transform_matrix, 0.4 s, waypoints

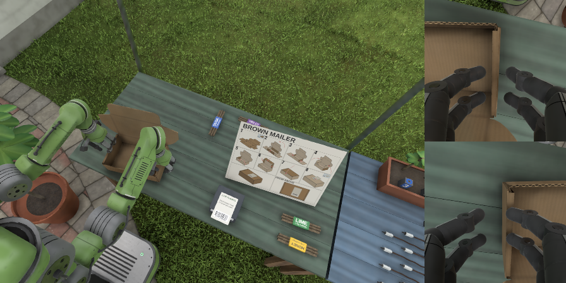R 502 -186 93, 1 1 -100, -20 98 1, 25, tips 18 -20 147, 18 21 147, -18 22 147, -18 -20 147. L 472 82 115, 3 -7 -100, -19 98 -8, 23, tips 18 20 147, 18 -19 147, -18 -20 146, -18 20 147. Base. Camera 201 -523 1079, 45 17 -88, 42 -91 3
right matrix: -0.980 -0.198 0.008 0.502 -0.198 0.980 0.007 -0.186 -0.009 0.005 -1.000 0.093; gripper: 0.025; thumb: 0.018 -0.020 0.147; index: 0.018 0.021 0.147; middle: -0.018 0.022 0.147; ring: -0.018 -0.020 0.147
left matrix: -0.981 -0.194 0.028 0.472 -0.196 0.978 -0.074 0.082 -0.013 -0.078 -0.997 0.115; gripper: 0.023; thumb: 0.018 0.020 0.147; index: 0.018 -0.019 0.147; middle: -0.018 -0.020 0.146; ring: -0.018 0.020 0.147
base: 0.000 0.000 0.000

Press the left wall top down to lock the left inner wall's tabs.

right matrix: -0.981 -0.195 0.004 0.501 -0.195 0.981 0.000 -0.185 -0.004 -0.001 -1.000 0.087; gripper: 0.031; index: 0.018 0.027 0.149; middle: -0.018 0.022 0.148; ring: -0.018 -0.020 0.146
left matrix: -0.981 -0.195 0.002 0.465 -0.195 0.981 0.002 0.094 -0.002 0.002 -1.000 0.106; index: 0.018 -0.020 0.147
